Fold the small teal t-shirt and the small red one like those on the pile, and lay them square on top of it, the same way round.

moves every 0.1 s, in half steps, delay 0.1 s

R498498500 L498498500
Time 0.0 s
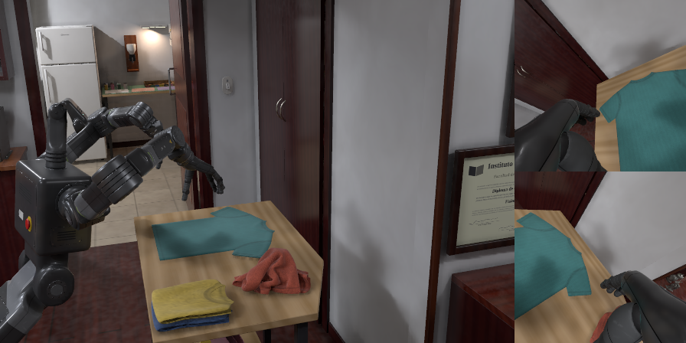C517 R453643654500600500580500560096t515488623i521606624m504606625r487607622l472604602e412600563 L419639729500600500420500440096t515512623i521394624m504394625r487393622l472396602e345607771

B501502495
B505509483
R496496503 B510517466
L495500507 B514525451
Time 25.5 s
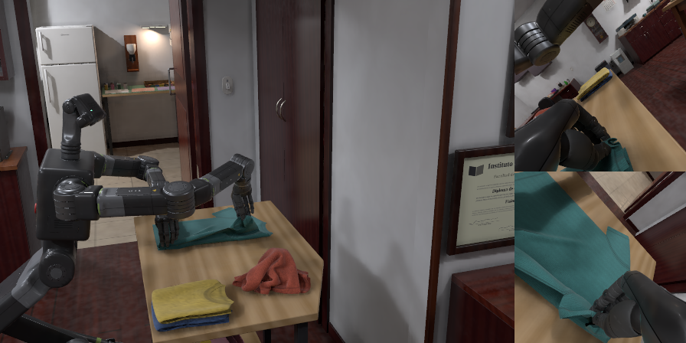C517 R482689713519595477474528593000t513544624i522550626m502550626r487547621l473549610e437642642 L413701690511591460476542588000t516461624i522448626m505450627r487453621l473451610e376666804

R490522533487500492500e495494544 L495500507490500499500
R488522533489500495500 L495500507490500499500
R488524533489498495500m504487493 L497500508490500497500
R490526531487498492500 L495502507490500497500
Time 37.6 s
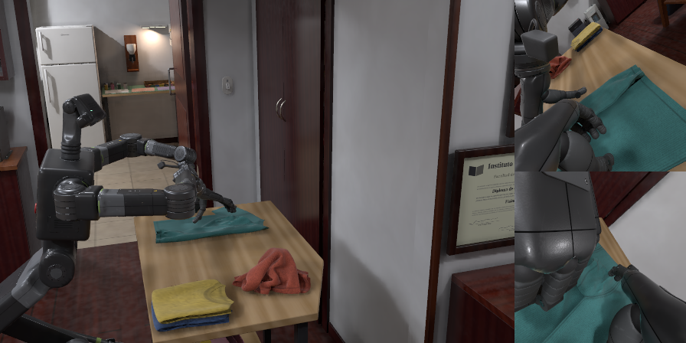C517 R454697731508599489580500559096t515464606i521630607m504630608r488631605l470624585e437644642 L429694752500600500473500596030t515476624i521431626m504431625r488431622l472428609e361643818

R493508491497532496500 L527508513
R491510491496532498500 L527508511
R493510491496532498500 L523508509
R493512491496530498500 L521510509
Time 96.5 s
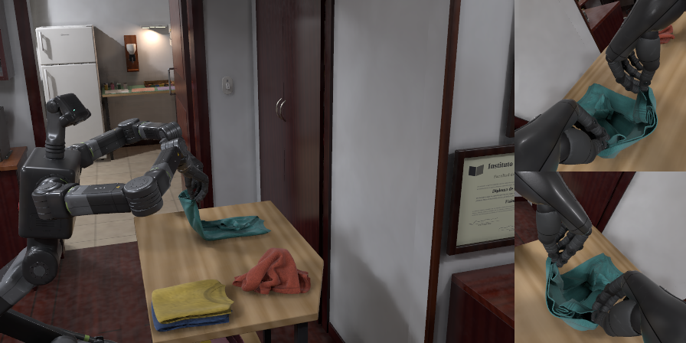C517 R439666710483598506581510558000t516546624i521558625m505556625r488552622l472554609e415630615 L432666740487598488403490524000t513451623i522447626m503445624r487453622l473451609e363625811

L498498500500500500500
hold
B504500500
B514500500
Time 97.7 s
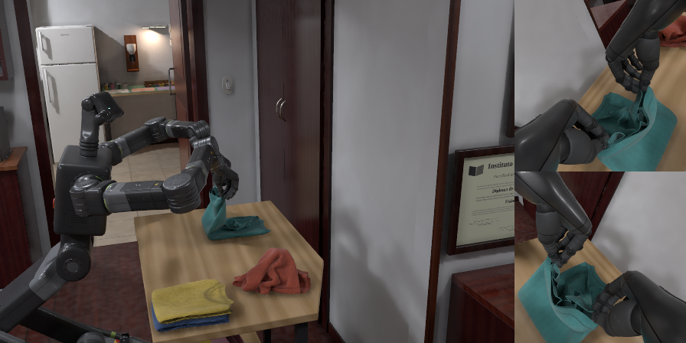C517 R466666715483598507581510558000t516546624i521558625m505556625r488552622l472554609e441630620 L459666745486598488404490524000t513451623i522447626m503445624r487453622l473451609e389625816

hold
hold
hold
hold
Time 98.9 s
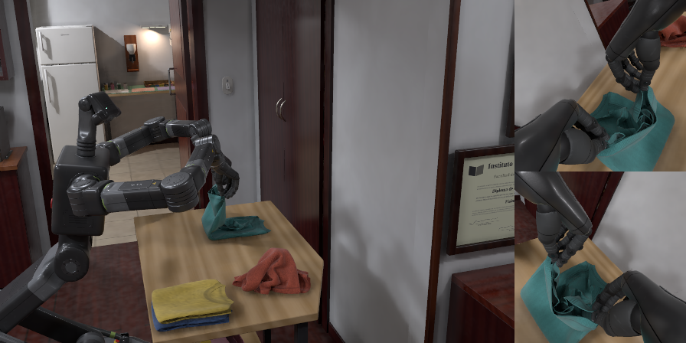C517 R468664715475597504580518558000t516546624i521558625m505556625r488552622l472554609e441630624 L461664745479597487405482524000t513451623i522447626m503445625r487453622l473451609e393625813

R541508507497502512500 L541508507499500512500t507467479
R541516507 L541514507499500506500
R539516507500500502500 L539516509500500504500
R540520505500500504500 L537520509500498504500
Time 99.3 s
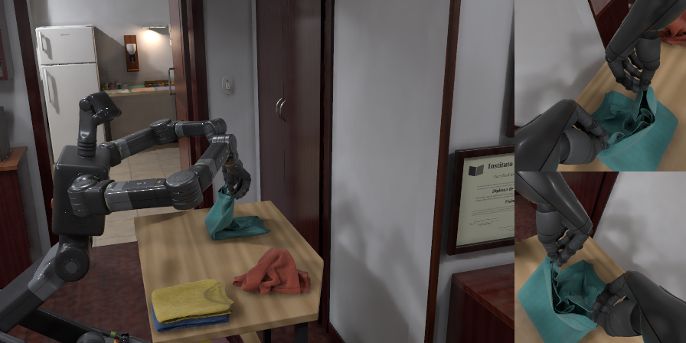C517 R477667717469595503579524557000t516546624i521558625m505556625r488552622l472554609e443632630 L470667747472595486406476524000t513451623i522447626m503445625r487453622l473451609e399627807

R540524505500500504500 L537524507500498504500
R538526505500500504500 L537526507500500504500
R536528504500500504500 L535528506500500504500e524510471
R532530504498500504500 L533530508
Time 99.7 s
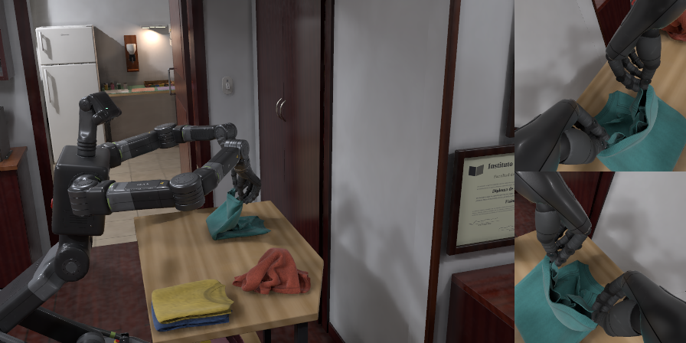C517 R485673718466594502578527557000t516546624i521558625m505556625r488552622l472554609e444635635 L478673749468594485407472524000t513451623i522447626m503445625r487453622l473451609e403630802

R530530504498502504500 L532530506502500504500
R530532506500502504500 L528534505502500504500
R530536506500500504500 L528534505500500504500
R526538503500500504500 L525538507500498504500
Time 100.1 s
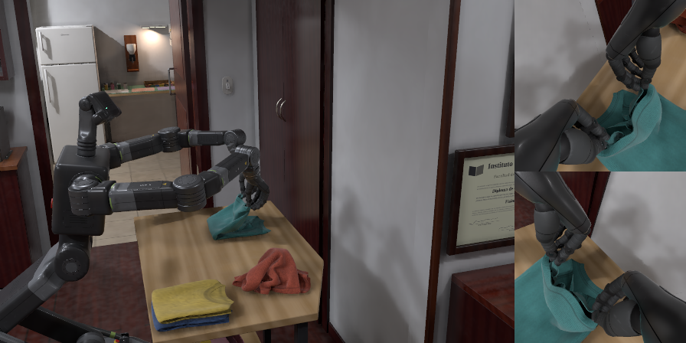C517 R492680719462593501577531556000t516546624i521558625m505556625r488552622l472554609e445638641 L485680750465593485408469524000t513451623i522447626m503445625r487453622l473451609e408634796

R522536503500500504500 L524536505500498504500
R520538502498500504500e502512534 L520538504500500504500
R520538502498500504500 L518538502500500504500
R518540502500502504500 L516542502502500504500
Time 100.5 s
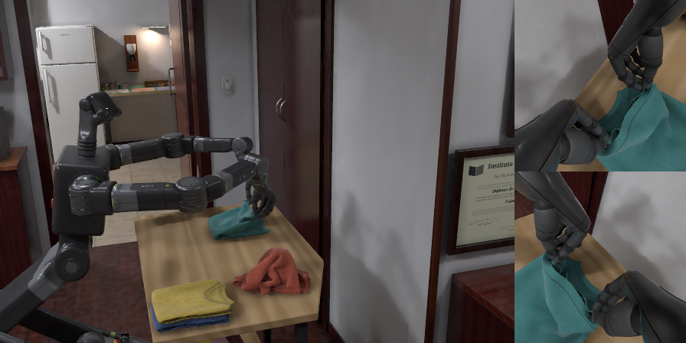C517 R496689720459591500576534556000t516546624i521558625m505556625r488552622l472554609e445641648 L490689752462591484409466524000t513451623i522447626m503445625r487453622l473451609e411639790

R514542502500502504500 L514542504502500504500
R512544501500500504500i499481491 L512544503500500504500
R510540499498500504500 L510538503500498504500
R504524500 L504524500
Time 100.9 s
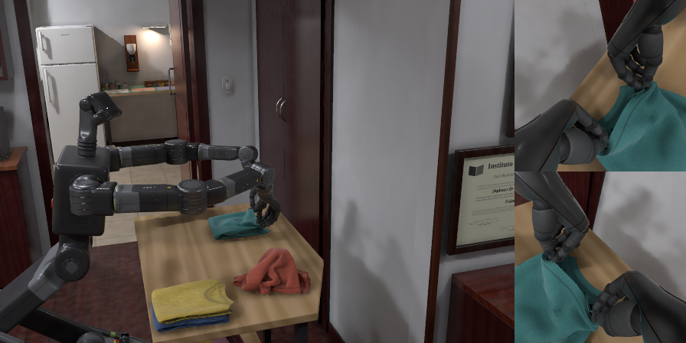C517 R499698721456590500575537555000t515546624i520558625m505556625r488552622l472554609e445646654 L493698752459590484410463524000t513451623i522447626m503445625r487453622l473451609e414644783

R500506500500500500500
L496498500
hold
hold
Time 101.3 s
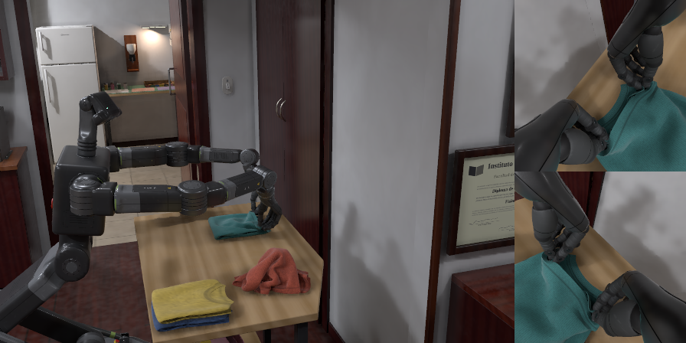C517 R500699721456590500575537555000t515546623i519558625m505556625r488552622l472554609e445647655 L493699752459590484410463523000t513451622i522447626m503445625r487453622l473451609e415644782

hold
hold
R496496500 L496496500
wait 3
R502496500 L502496500
R506496501500500498500 L506496501498500498500
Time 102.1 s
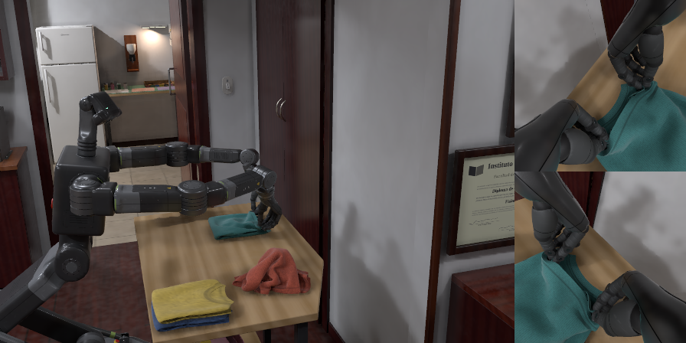C517 R500699721456590500575537555000t515546623i519558625m505556625r488552622l472554609e445647655 L493699753459590484410463523000t513451622i522447626m503445625r487453622l473451609e415644782

R508496501502500498500 L508498501
R508498501502500498500 L508498503500500498500
R508498503502500498500 L508498501500500498500
R508498503 L508496503500500496500
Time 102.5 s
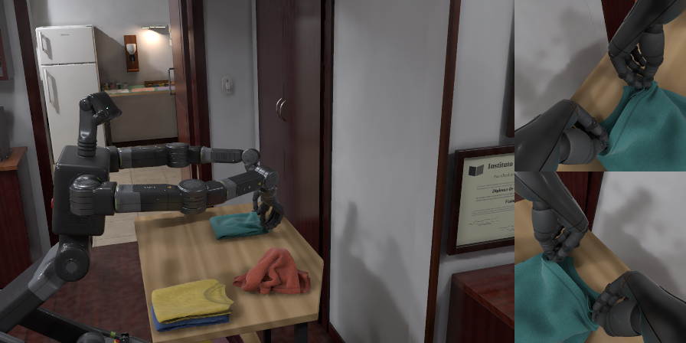C517 R503699722457590501575536555000t515546623i519558625m505556625r488552622l472554609e444647658 L496699753460590484410464524000t513451623i522447626m503445625r487453622l473451609e416645778

R508498501500500496500 L506498503
R506498503 L506496503498500498500
R502498500 L502496500498500498500
hold
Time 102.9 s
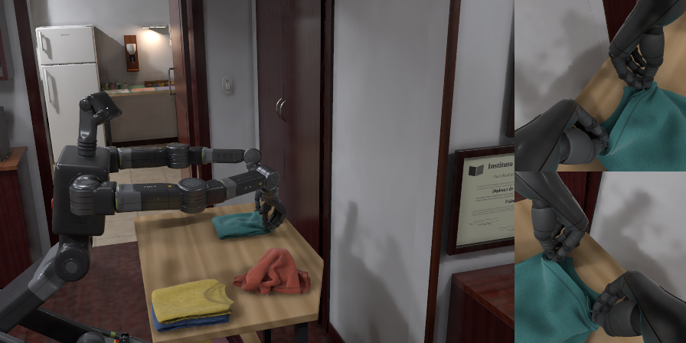C517 R504699722458591501576534556000t515546623i519558625m505556625r488552622l472554609e444646661 L498699754461591483409466524000t513451623i522447626m503445625r487453622l473451609e417645775

hold
hold
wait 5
R498496500502500498500t504531481i500483493m499490495l500501500 L496496500500500498500t507471483i497523489m501508496r500499500l499498500
R498494500502500496500t502515492i501491497m499496498r500504500l500505500 L498494500498500496500t504488493i498511495m501502498r500494500l498493501
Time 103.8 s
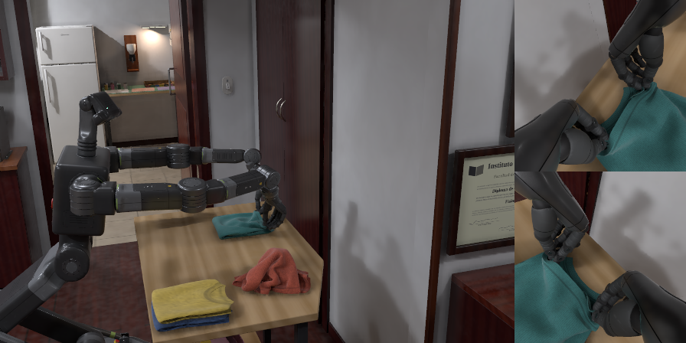C517 R505699722459591501576534556000t515546623i519558625m505556625r488552622l472554609e444646660 L498699754462591483409466524000t513451623i522447626m503445625r487452622l473451609e417645776

R500494500502500496500t500494500i502500500m499503500r500508500l500507500 L498494502498500496500t502509500i500495499m501496500r500489500l499489500
R498494500504500497500t500487501i502504501m500506501r500508499l500508500 L498494502498500496500t502516502i500491500m501494501r500486501l500489500
R498494500504500497500t499486501m500507501r500506500l500506500 L500496500498500496500t503518503i500490499m501494501r500491500
R500494498502500496500 L500494500499500494500l501495500
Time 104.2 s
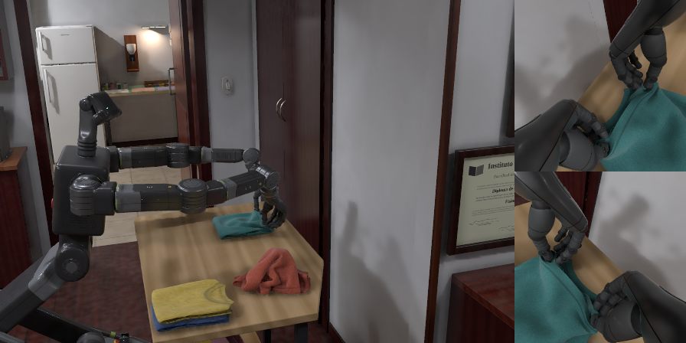C517 R505698722461592504577530557011t515535624i521561625m504561626r488561621l472563609e444647657 L499698754465592482408469524011t515465624i521440626m504439625r487439622l472439610e416645778

R502492500503500494500t500496500m500501500 L500492500499500494500t500504501i500498500m500499500
R502490502505500495500 L502490504499500494500t499500500
R502486500507500491500t500501501 L502486502497500488500t499498500
R504482498510500485500t500501501 L503480504496500481500i500501500e485494542
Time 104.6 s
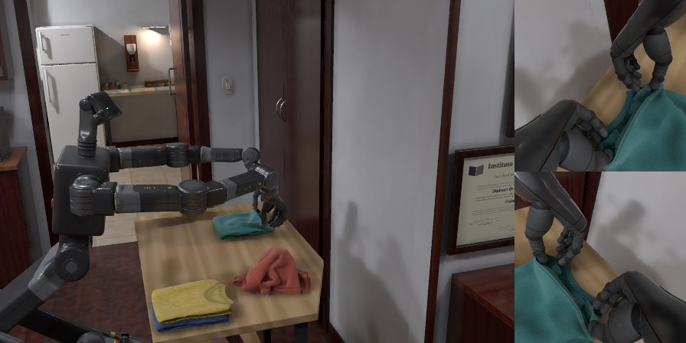C517 R507697723465593507578525557016t515531624i521562626m504562626r488562622l472564609e445647655 L500697754470594482406475525016t515469625i521438626m504438625r487438621l473436610e415645783

R506476497512500481500t500501500 L501476506494500479500
R504472497514500482500e501496456 L501472506492500479500
R501468494510500483500 L495470505494500481500
R497464490506500485500 L491466509498500482500
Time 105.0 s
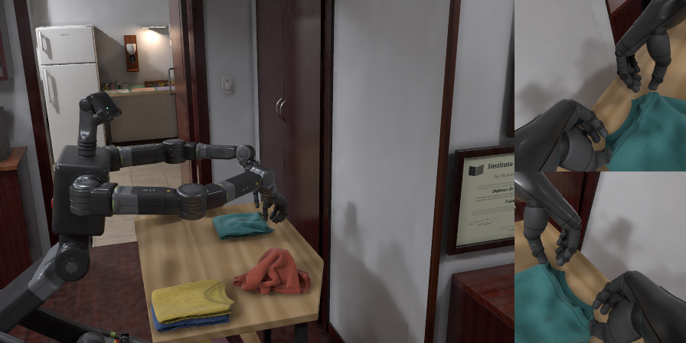C517 R508692723477596515580510559014t515532624i521562626m504562626r488562622l472564609e445646644 L501692756484596478404490526015t515468625i521438626m504438625r487438621l473436610e410643793

R492462485502500486500 L483460510504500484500
R485458478500500486500 L474456513505500489500
R477458473497502488500 L462456514507500491500
R468464468497504490500 L450462516507500491500
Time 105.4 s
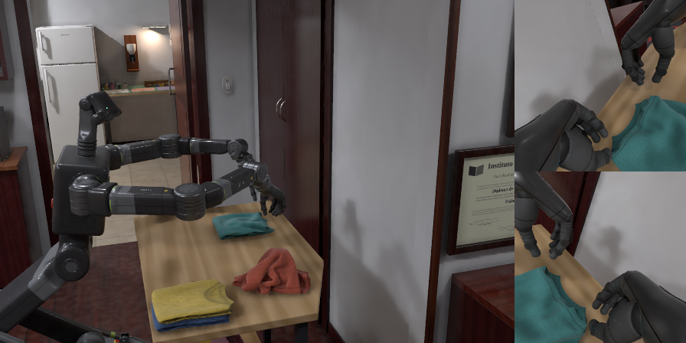C517 R506684718487598515581502558014t515532624i521562626m504562626r488562622l472564609e444643634 L497684758493598482403498525015t515468625i521438626m504438625r487438621l473436610e403639803

R458472467495512493500 L435466518507500493500
R448480463495520495500 L423474521506500499500e445478558
R440488460494522497500 L413476524506500501500e441478557
R439492458494522499500e484480450 L407480523504500500500e435484557
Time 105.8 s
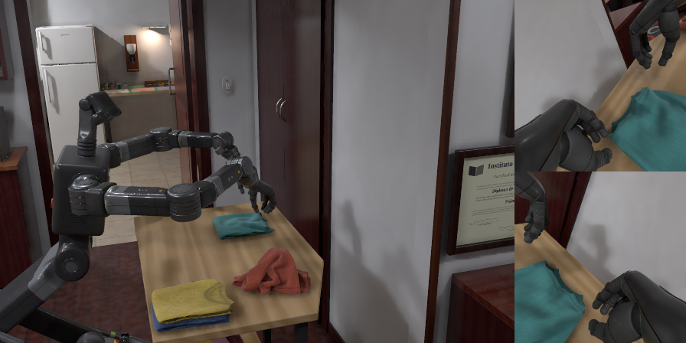C517 R497680711494599513588499548014t515532624i521562626m504562626r488562622l472564609e442639622 L481678763497599486403500525015t515468625i521438626m504438625r487438621l473436610e392634815

R437494458494524499500e483480454 L405482523504502498500e431488552
R435490458494524497500e483484460 L402480524506502499500
R435492458494524499500e483486462 L402482524506500501500
R440492460496522500500 L411482523506500501500
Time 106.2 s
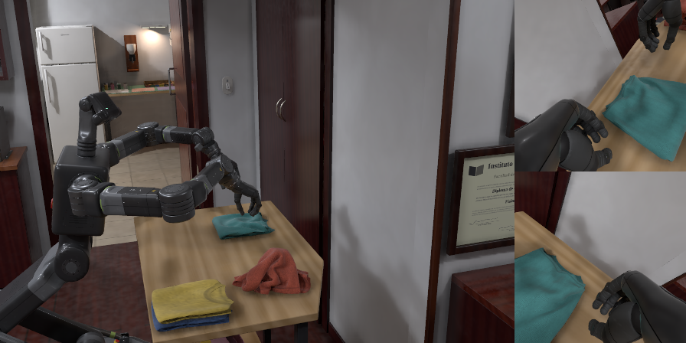C517 R484678702497599510595499532014t515532624i521562626m504562626r488562622l472564609e438635612 L462674768499600490403501525015t515468625i521438626m504438625r487438621l473436610e376632826

R461496475496514500500 L444488513
R485498490 L479494504
hold
R502500498500500502500
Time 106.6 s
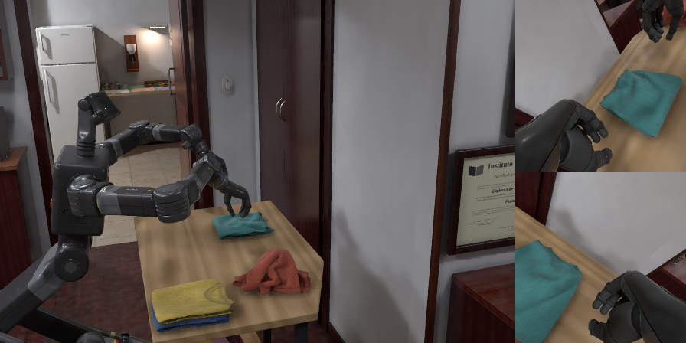C517 R479678698498600508596499526014t515532624i521562626m504562626r488562622l472564609e437634610 L454673769498600492403500525015t515468625i521438626m504438625r487438621l473436610e370632829

L498498500
Rt500498501i500504501m500501500 L496496500
Rt500482503i500521501m500512501r500505501l500501500
R498498500t500458498i500546494m500536499r499520501l498512501
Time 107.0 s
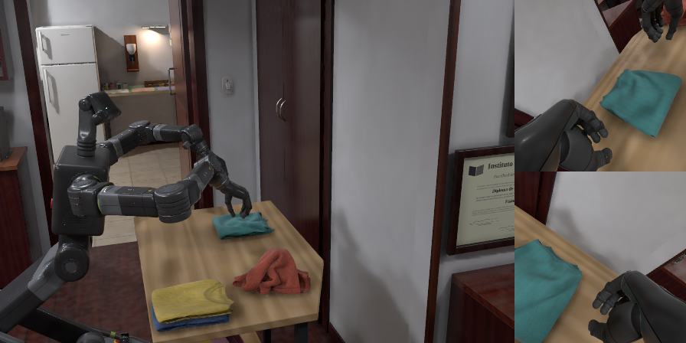C517 R479678698498600508596500526024t515527626i521569627m504565626r488563622l472564609e437634610 L454673769498600492403500526015t515468625i521438626m504438625r487438621l473436610e370632829

Rt500443487i500557484m500553491r499548495l495531496
Rt499452481i499540484m500552483r500554487l497547485
Rt499472484i499521488r501544483l499544477
Rt501489491i500510493m501515490l499528480
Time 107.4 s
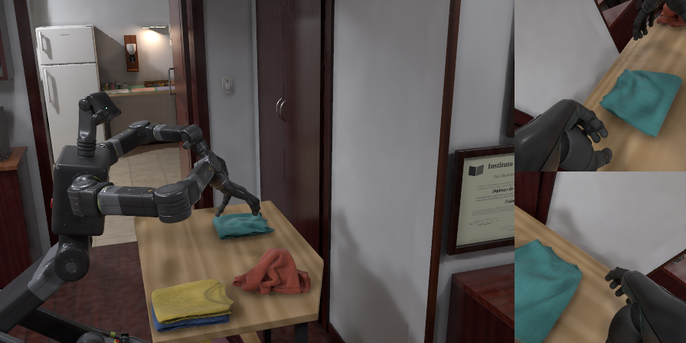C517 R479678698498600508596500526096t514468611i521624611m503625613r487620612l468612597e437634610 L454673769498600492403500526015t515468625i521438626m504438625r487438621l473436610e370632829

Rt501496496m501506496r500511492l502512488
Rl501505494
R499502512498508500500m500501499 L489496507
R498506534496520500500 L469494522498500496500
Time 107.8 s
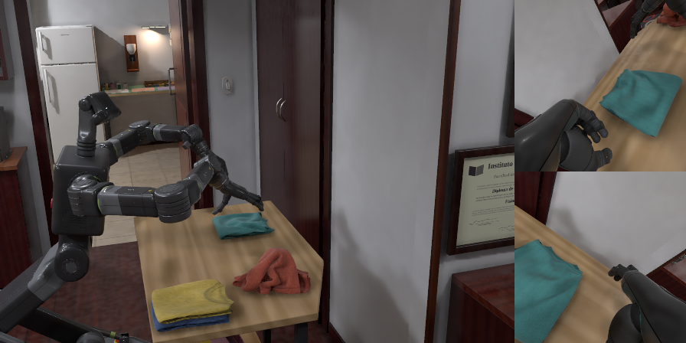C517 R479679699498600508597500524096t515464607i521630607m504630608r487631604l469625584e438634611 L454673770498600492403500526015t515468625i521438626m504438625r487438621l473436610e369632829

R495510554494530499500 L455492537497500494500
R497510560492536499500 L451492542497500494500
R497512560492536499500 L451490538499500494500
R499514558492536499500 L453490535499500494500
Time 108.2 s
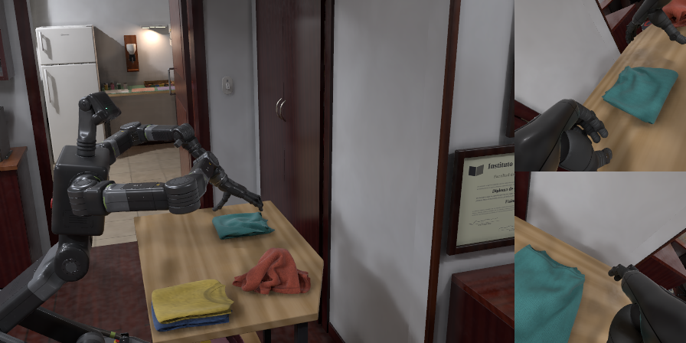C517 R479681711500600503600500501096t515464607i521630607m504630608r487631604l469625583e443633629 L444672778503599490403505525015t515468625i521438626m504438625r487438621l473436610e356634834

R497518554494534499500e512498596 L456492531499500494500
R498520550496534500500e507502592 L458492527499500494500
R496522546498536500500e502508585 L461492523499500492500
R497528544498536498500 L465494520497500492500
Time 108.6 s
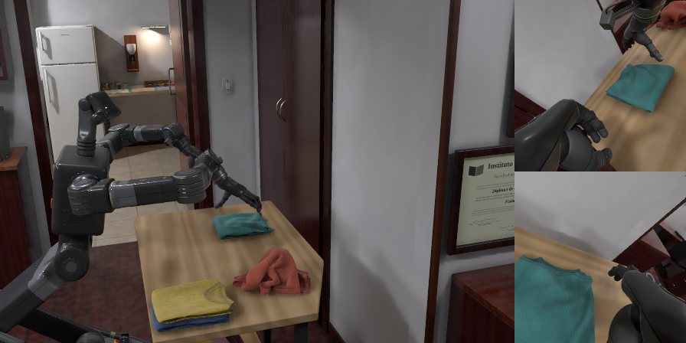C517 R478686722500600500597500475096t515464607i521630607m504630608r487631604l469625583e445634649 L436671784508599489404511525015t515468625i521438626m504438625r487438621l473436610e342637836

R499530540498534498500 L470494516497500494500
R497534538500534498500 L470494512499500494500
R498532532500532498500 L472494511499500494500
R497532524500524498500 L479496509498500496500
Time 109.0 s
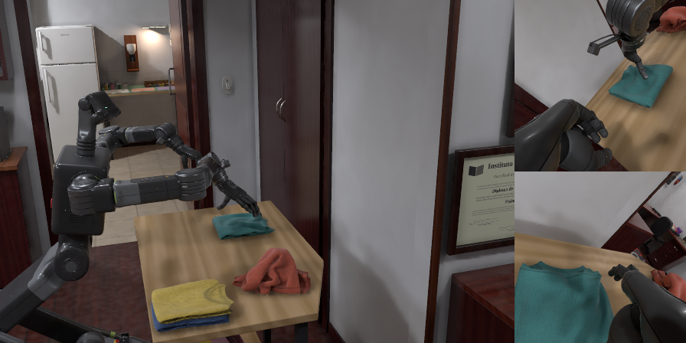C517 R478693730501600499588499452096t515464607i521630607m504630608r487631604l469625583e443639664 L430670787513598488405516525015t515468625i521438626m504438625r487438621l473436610e332639836

R498532516500516500500 L483496508
R499532510 L487496505500500498500
R500530504 L490496503
R498530500 L492498501
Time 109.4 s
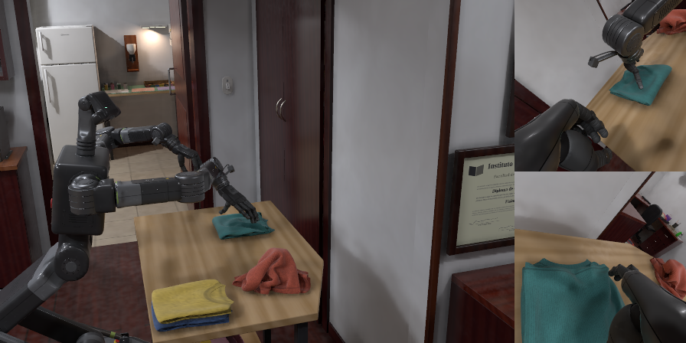C517 R478700733501600499584499446096t515464607i521630607m504630608r487631604l469625583e442644669 L428669789515598487405518525015t515468625i521438626m504438625r487438621l473436610e328639835

R500522498 L494498499
R500512498
R498502498
hold
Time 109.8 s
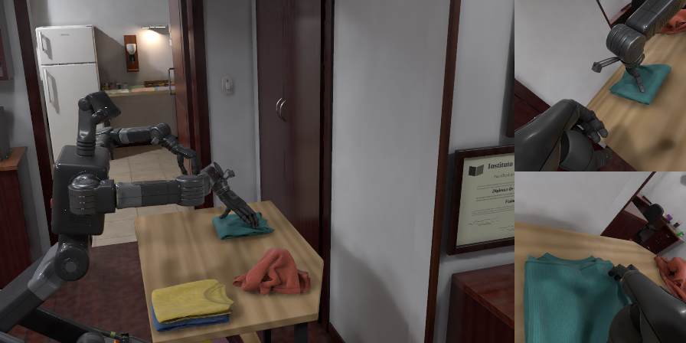C517 R478703733501600499584499446096t515464607i521630607m504630608r487631604l469625583e441646670 L427670789515598487405518525015t515468625i521438626m504438625r487438621l473436610e327639835

hold
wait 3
R500496498 L500498496
hold
hold
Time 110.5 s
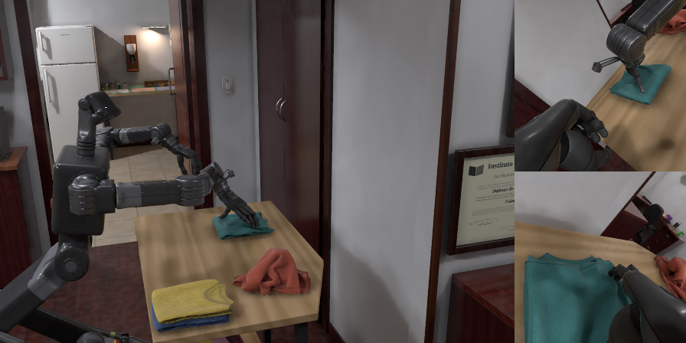C517 R478703733501600499584499446096t515464607i521630607m504630608r487631604l469625583e441646669 L427670789515598487405518525015t515468625i521438626m504438625r487438621l473436610e328639835

R498498498
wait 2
R498502498
R498508498e500498502
R498510498
R498508498
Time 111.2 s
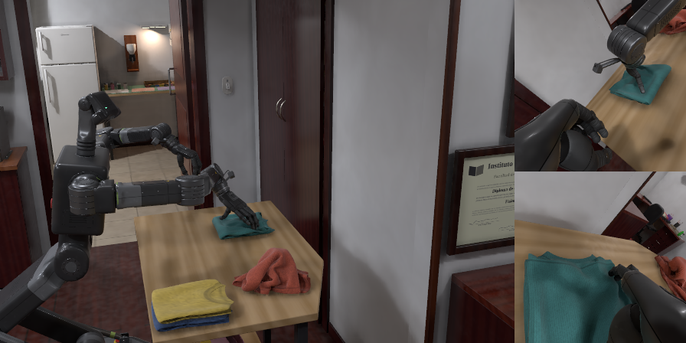C517 R478705733501600499584499446096t515464607i521630607m504630608r487631604l469625583e442646670 L427670789515598487405518525015t515468625i521438626m504438625r487438621l473436610e328640835

R498508498
R498510498
R498508498
R500508498
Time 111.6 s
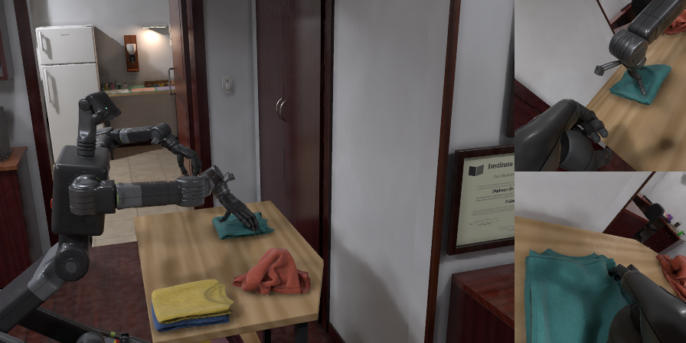C517 R478707733501600499584499446096t515464607i521630607m504630608r487631604l469625583e441647670 L427670789515598487405518525015t515468625i521438626m504438625r487438621l473436610e328640835

R500504498
R498502498t500500499
hold
hold
hold
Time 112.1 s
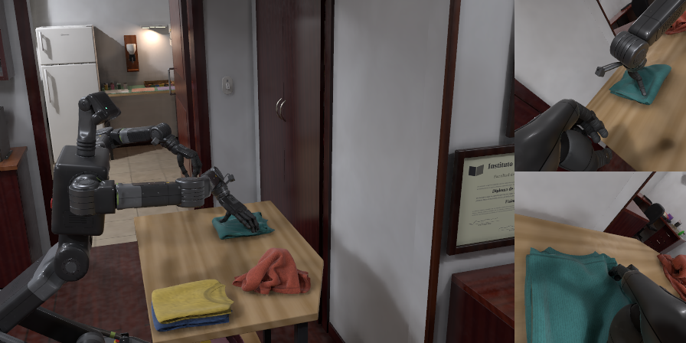C517 R478708733501600499584499446096t515463606i521630607m504630608r487631604l469625583e441647670 L427670789515598487405518525015t515468625i521438626m504438625r487438621l473436610e328640835

hold
Rt500500501
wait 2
R498500498
R497502496500492500500
R493502493500480500500
R489500491500472498500t499500501
R487498490500468498500m500500501
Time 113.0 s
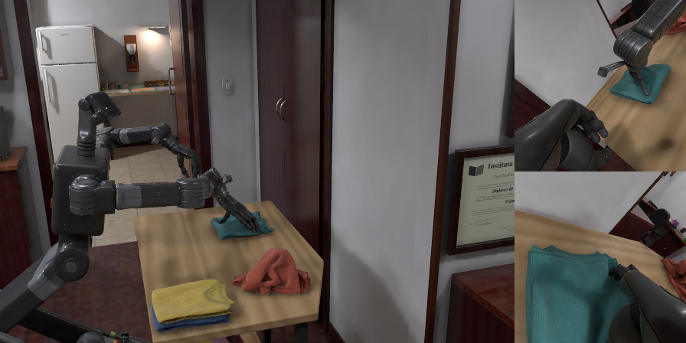C517 R477708732501600499590499456096t516463606i521630607m504630608r487631604l469625583e443647666 L427670789515598487405518525015t515468625i521438626m504438625r487438621l473436610e328640835

R485500490500468500500t498501500i500499500
R485500488500468500500
R485500488500468500500t498501500e507488461
R484500486500466500500t498501500
